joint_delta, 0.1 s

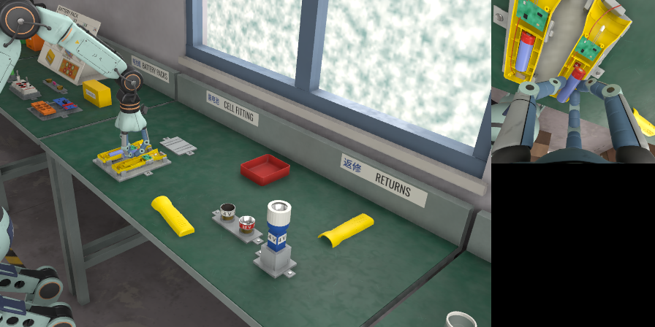R joints 0 15 107 0 48 78, 434 2 67, -2 0 -100, 22 -97 0, 14, tips 0 -20 147, 9 8 144, -9 8 144. Torso joints 161. Base. Camera 4 -1458 866, 44 75 -49, 87 -49 4

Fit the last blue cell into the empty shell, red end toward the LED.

R499506503499492500486t500510496i495494497m505494496
